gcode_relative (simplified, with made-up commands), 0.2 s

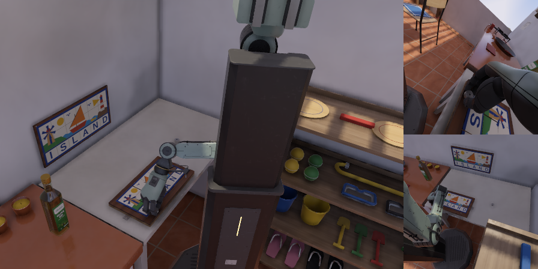R -9 325 47, 0 -1 -100, -86 50 0, 16, tips 19 39 148, 31 74 150, 7 74 149, -14 51 67. Base. Camera -954 224 1145, 81 -6 -59, -1 -100 8

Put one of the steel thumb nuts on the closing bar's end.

G91 G1 X-0.3 Y-0.8 Z0.0 A-0.1 B0.3 C-13.5 S1.4
